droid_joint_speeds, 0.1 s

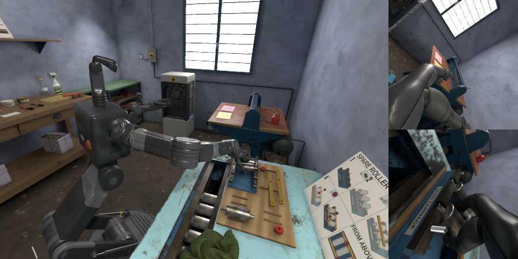R joints -42 100 27 91 76 -26 -17, 510 -566 52, 24 -45 -86, 89 46 1, 38, tips 14 21 124, 24 72 125, 7 75 125, -10 43 56, -22 42 51. L joints 20 0 0 132 15 -57 87, 521 143 259, 65 -75 10, -76 -65 4, 96, tips 15 12 123, 21 -106 124, 4 -106 125, -13 -107 122, -28 -104 102. Torso joints 262. Base. Camera -271 -939 651, 65 64 -42, 71 -70 3

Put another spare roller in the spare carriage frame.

[0.03, -0.03, 0.00, 0.03, -0.03, -0.03, 0.00, 0.76, 0.012, 0.009, -0.010, 0.000, 0.000, 0.000, 0.000, 0.000, 0.000, 0.000, 0.000, 0.000, 0.000, 0.000, 0.000, 0.00, 0.00, 0.01, 0.02, 0.00, -0.01, 0.00, 0.00, 0.000, 0.000, 0.000, 0.000, 0.000, 0.000, 0.000, 0.000, 0.000, 0.000, 0.000, 0.000, 0.000, 0.000, 0.000, -0.001, 0.000, 0.000, 0.00]
